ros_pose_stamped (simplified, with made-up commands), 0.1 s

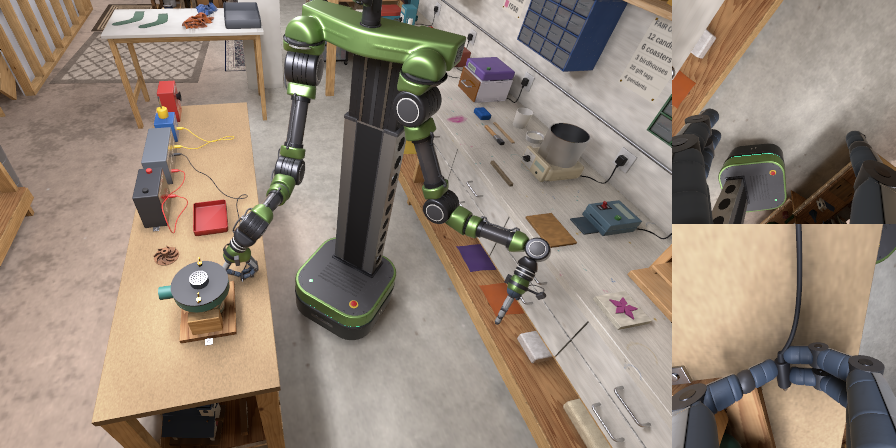R 639 -91 851, 2 9 -100, -70 72 5, 6, tips 0 -14 127, 12 8 130, -12 11 130. L 227 740 848, 8 6 -100, 99 -15 7, 126, tips 0 75 145, 12 -74 147, -12 -74 147. Base. Camera 1210 597 1972, -62 -35 -70, -54 84 5
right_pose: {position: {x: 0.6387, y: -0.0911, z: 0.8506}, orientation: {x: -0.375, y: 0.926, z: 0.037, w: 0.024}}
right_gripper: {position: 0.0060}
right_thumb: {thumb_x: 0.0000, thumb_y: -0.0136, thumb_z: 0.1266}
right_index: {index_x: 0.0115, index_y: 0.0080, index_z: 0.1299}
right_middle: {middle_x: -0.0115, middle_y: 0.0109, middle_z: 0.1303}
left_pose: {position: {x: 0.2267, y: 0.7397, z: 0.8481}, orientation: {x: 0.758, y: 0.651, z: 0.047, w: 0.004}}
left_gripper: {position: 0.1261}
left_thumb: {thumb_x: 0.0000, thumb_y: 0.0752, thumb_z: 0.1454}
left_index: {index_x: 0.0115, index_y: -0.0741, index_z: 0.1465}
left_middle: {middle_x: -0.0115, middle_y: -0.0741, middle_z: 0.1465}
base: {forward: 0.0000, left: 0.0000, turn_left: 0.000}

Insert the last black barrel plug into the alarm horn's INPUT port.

right_pose: {position: {x: 0.6383, y: -0.0910, z: 0.8628}, orientation: {x: -0.375, y: 0.926, z: 0.037, w: 0.024}}
right_gripper: {position: 0.0000}
right_thumb: {thumb_x: 0.0000, thumb_y: -0.0045, thumb_z: 0.1216}
right_index: {index_x: 0.0115, index_y: -0.0002, index_z: 0.1250}
right_middle: {middle_x: -0.0115, middle_y: 0.0018, middle_z: 0.1251}
left_pose: {position: {x: 0.2269, y: 0.7396, z: 0.8479}, orientation: {x: 0.758, y: 0.651, z: 0.047, w: 0.003}}
base: {forward: 0.0001, left: 0.0000, turn_left: 0.000}
